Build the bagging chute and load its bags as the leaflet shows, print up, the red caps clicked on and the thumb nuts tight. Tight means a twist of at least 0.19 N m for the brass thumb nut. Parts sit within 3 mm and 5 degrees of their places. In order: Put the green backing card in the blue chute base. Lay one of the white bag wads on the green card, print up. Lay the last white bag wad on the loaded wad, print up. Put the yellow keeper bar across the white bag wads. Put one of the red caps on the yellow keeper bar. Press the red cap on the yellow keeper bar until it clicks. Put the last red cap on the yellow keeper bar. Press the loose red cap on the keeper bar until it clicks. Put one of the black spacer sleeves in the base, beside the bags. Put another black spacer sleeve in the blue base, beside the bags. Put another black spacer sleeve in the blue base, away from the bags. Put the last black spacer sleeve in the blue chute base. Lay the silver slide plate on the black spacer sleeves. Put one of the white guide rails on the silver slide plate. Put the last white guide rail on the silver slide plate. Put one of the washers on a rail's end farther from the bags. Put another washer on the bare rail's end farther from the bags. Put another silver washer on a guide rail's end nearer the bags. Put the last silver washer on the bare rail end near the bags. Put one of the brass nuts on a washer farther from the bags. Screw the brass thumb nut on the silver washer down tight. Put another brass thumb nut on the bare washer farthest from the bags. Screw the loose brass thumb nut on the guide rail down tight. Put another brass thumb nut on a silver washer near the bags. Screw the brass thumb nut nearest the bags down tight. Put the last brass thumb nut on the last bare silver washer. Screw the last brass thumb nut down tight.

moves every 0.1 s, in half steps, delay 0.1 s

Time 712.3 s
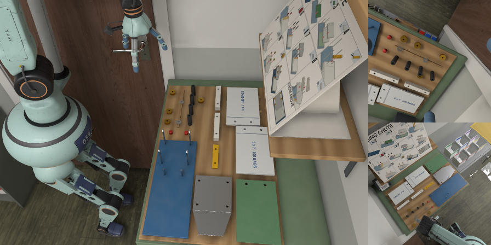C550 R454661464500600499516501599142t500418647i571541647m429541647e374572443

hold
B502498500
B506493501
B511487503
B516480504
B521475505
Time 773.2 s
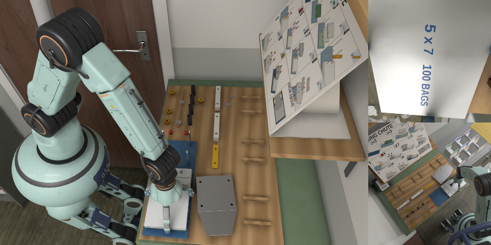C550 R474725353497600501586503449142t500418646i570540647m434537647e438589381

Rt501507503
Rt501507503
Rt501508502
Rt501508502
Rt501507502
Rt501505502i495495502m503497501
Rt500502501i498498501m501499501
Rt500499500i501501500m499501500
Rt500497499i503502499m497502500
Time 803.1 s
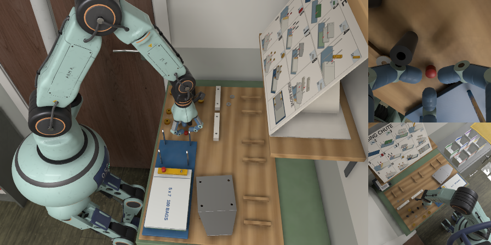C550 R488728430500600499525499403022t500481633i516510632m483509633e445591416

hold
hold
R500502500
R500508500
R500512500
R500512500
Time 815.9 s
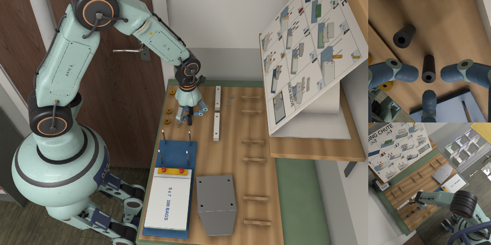C550 R492720442500600500540500409030t500477632i520511633m480511633e442590419

R500510500
R500510500
R500512500
R500512500
R500512500
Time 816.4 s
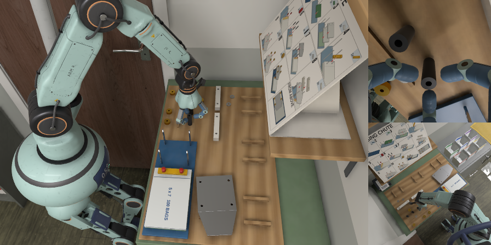C550 R492723442500600500540500409030t500477632i520511633m480511633e444591420

R500512500
R500510500
hold
hold
Rt500505500i496497500m505498500
hold
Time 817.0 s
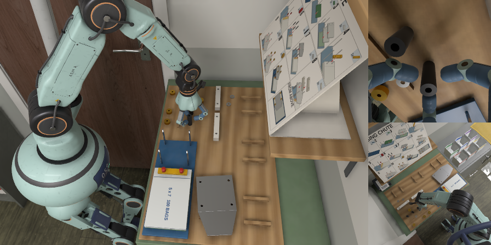C550 R492725442500600500540500409030t500477632i519511633m480511633e445592420

Ri496497500m505498500
Rt500503500i495498500m505497500
Rt500503500i495498500m505497500
Rt500504500i495498500m505497500
Rt500504500i495497500m502498499
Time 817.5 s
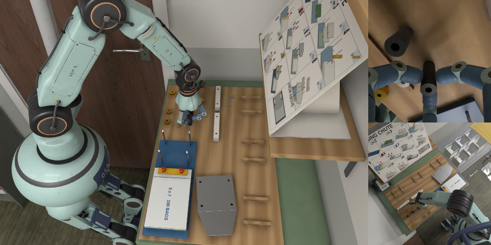C550 R492725442500600500540500409015t500483633i513508633m487508633e445592420

Rt500500499i498498498m503498498
Rt500502497i495497495m505497495
Rt500504496i493496494m508495494
Rm507496495
R500494500i494497496
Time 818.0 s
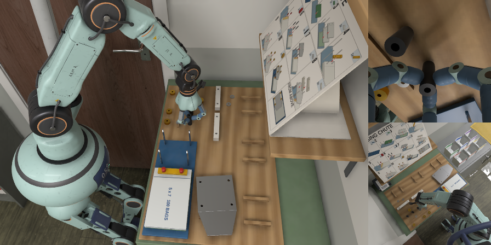C550 R492725442500600500540500409013t500484632i511507632m488507632e445592420

R500490500
R500488500
R500488500
R500488500
R500490500
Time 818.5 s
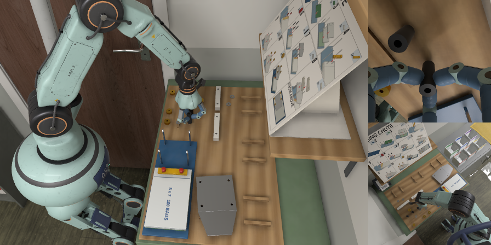C550 R492722442500600500540500409013t500484632i511507632m488507632e443591420

hold
hold
R493488487
R483474472
R471462445
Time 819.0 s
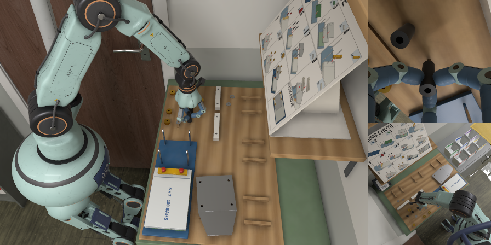C550 R491719440500600500541500409013t500484632i511507632m488507632e440588417

R458454420
R450450406
R446448399499500501500
R446448399
R447450401
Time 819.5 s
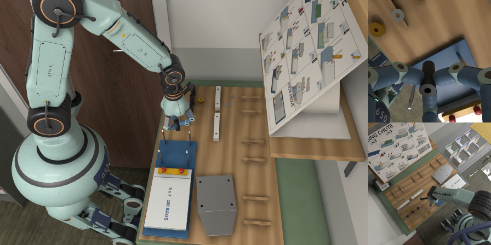C550 R479707417500600500541500409013t500484632i511507632m488507632e420577405

R448452405
R455458415497500503500
R469484440
R483510469
R494514489
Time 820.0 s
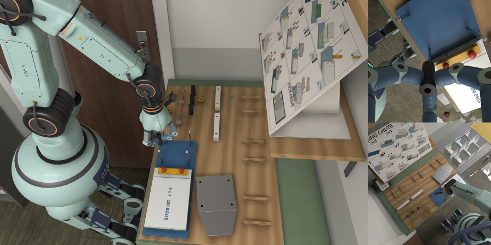C550 R467698396499600500541500409013t500484632i511507632m488507632e407574402

R500506497
hold
hold
hold
R500506500
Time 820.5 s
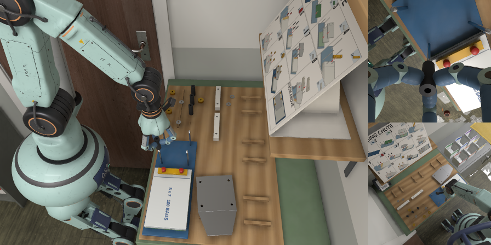C550 R467699395498600499541500409013t500484632i511507632m488507632e408574402

R500510500
R500512500
R499510499
R499510499
R500512500
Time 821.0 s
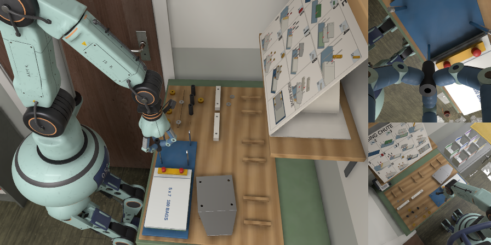C550 R467702395499600499541500409013t500484632i511507632m488507632e410574402

R500512500
R500512500
R500510500
hold
hold
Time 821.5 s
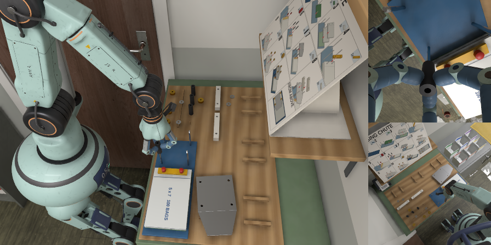C550 R467705395498600499541500409013t500484632i511507632m488507632e412575402

Ri495496496m506495496
hold
R500508500
R500528500
R500548500
R501558501
R500560500
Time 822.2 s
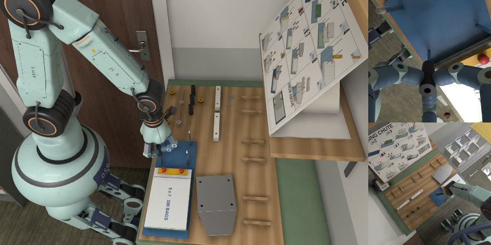C550 R467712395498600499541500409013t500484632i512506632m488506632e421578401

R500556500
R500540500t500503499i497498498m503497498
R500518500t500501500i499500500m501499500
Rt500498500i501501500m499501500
R500500500t500496500i503502500m497502500
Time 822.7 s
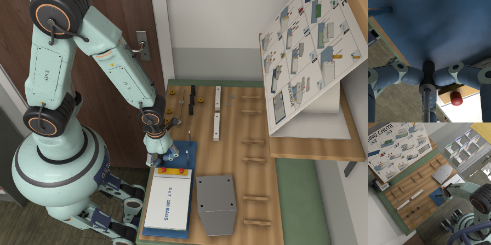C550 R467723395498600499541500409014t500483632i512507632m488507633e430581400

Rt500494500i506503500m494504500
Ri506503500m494504500
Rt500499500
Rm498501500
hold
